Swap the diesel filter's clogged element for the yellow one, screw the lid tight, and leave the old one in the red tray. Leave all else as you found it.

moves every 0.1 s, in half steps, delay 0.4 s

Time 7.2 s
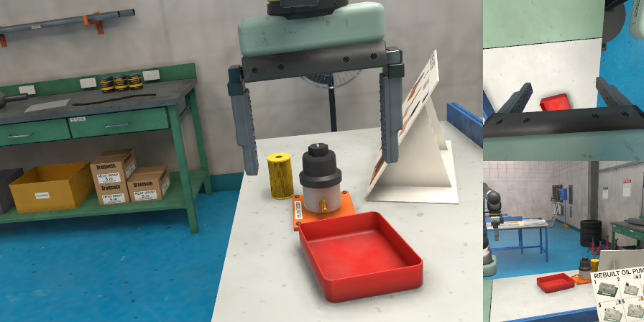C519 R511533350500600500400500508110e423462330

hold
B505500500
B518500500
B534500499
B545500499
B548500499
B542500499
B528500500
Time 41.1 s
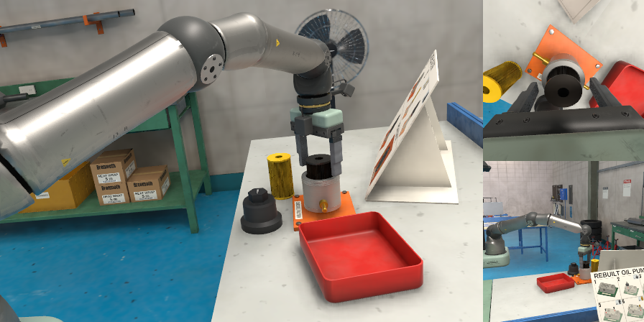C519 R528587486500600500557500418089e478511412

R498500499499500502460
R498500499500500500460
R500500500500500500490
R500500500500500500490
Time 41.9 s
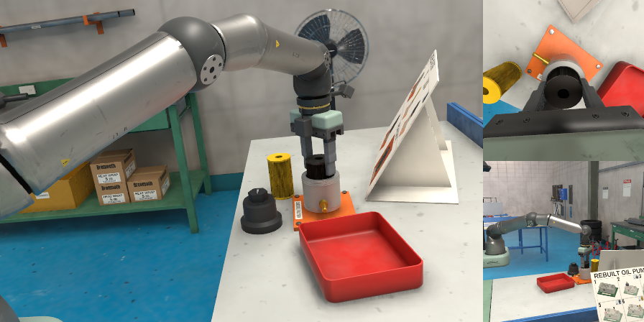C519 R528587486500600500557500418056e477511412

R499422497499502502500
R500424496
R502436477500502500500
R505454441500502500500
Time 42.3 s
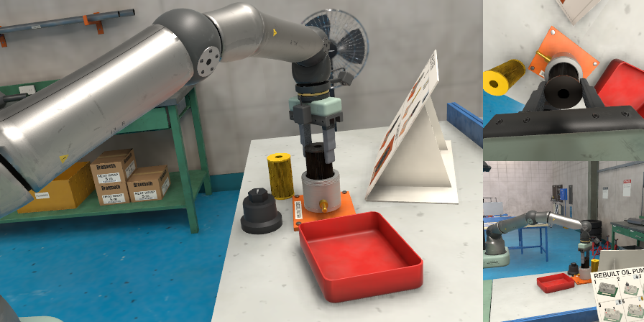C519 R528579486500600500557500418056e477509412

R510474410500504500500e514416414
R513494398500504500500
R512506396500504500500
R510508395499504502500
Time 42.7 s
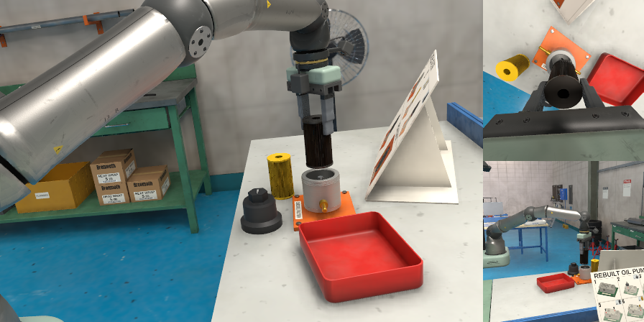C519 R528564482500600500556500417056e475502410

R510506395499504502500
R512508396
R510520404500502500500
R508542418500504500500
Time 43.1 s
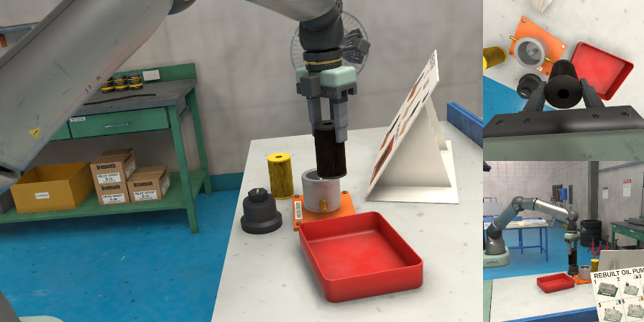C519 R531563459501600500553500415056e477485391

R505556445500504500500
R503556475
R501542494500502500500
R500520500
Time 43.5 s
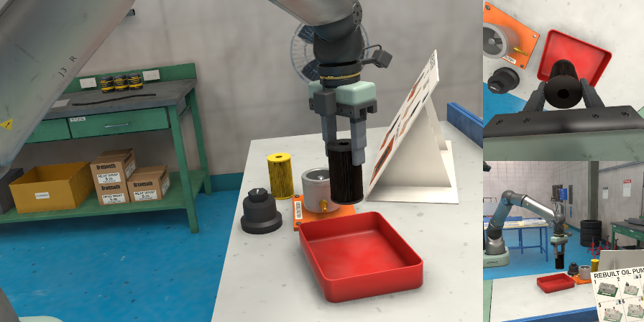C519 R533567437500600500551500414056e476476376

hold
hold
hold
R500520500
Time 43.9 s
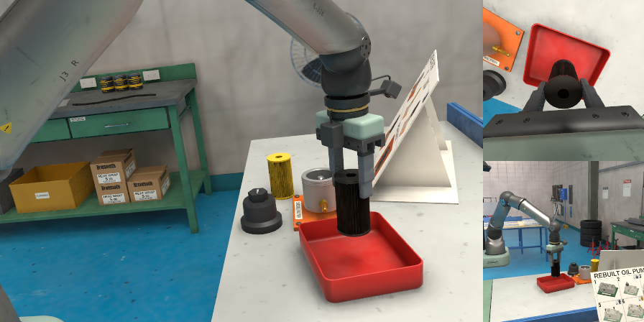C519 R534577432500600500550500413056e478477373

R500544500
R500558500
R500558500
R500546500
R500530500
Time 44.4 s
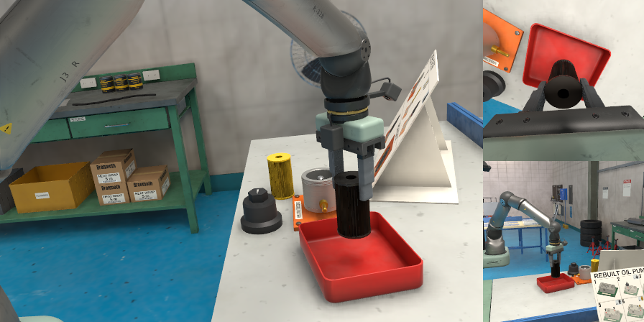C519 R534579432500600500550500413056e479478373

R499512502
hold
R500500500
hold
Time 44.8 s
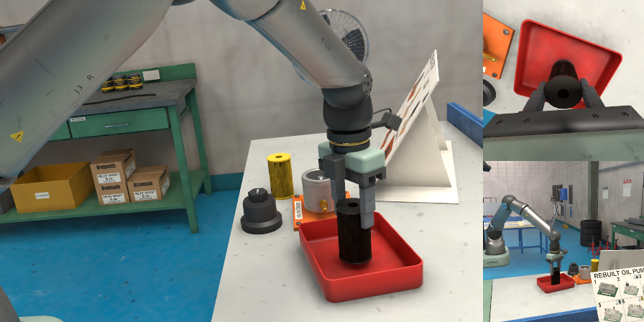C519 R534591432500600500550500413056e483483375

R498500499499500502529
hold
hold
hold
R500496500
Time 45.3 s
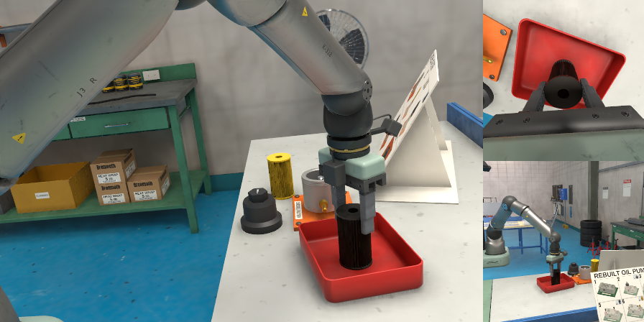C519 R534593432500600500550500413056e483484376

R502478501
R501454503
R497430512
R492418527
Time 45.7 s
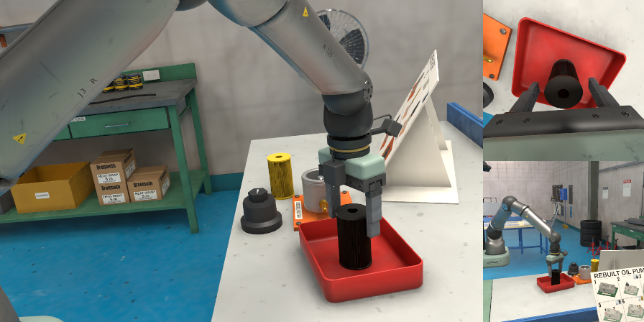C519 R533593432499600500550500413085e483484376

R483442558502500496500
R473474584502500495500
R472494597503498493500
R473500600504498491500
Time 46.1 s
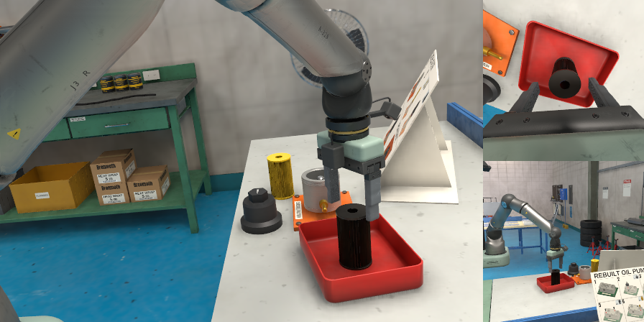C519 R533583433500600500550500413085e481480375

R471502599504498491500
R470504601506498492500
R471504599506498492500
R471502599506498492500
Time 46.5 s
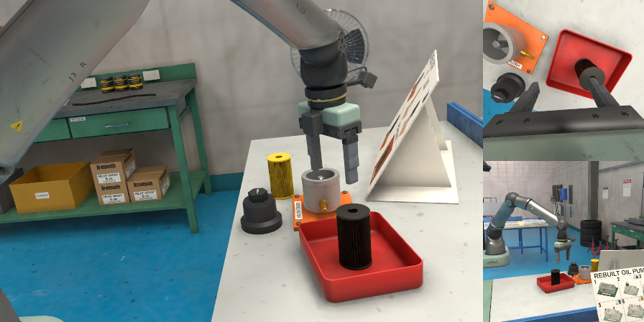C519 R528575449503600502550500413085e476479383

R471502599506498492500
R473502600507498490500
R472502601505498489500
R471502599504498491500
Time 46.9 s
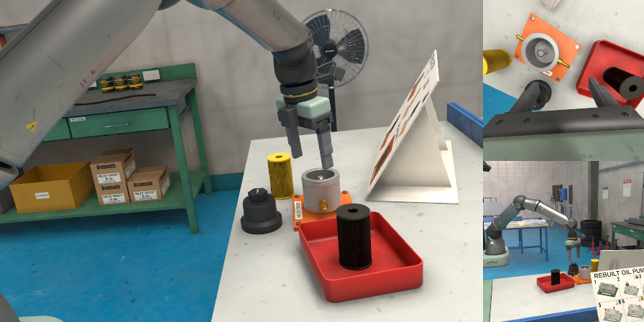C519 R522576472510599506551500414085e473484396

R472508597505498494500
R473512593505498494500
R479524567
R487532538
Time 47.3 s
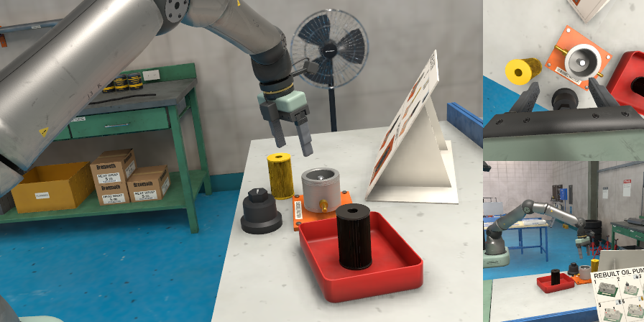C519 R515576494516598510552500415085e468492410

R498524514
hold
hold
hold
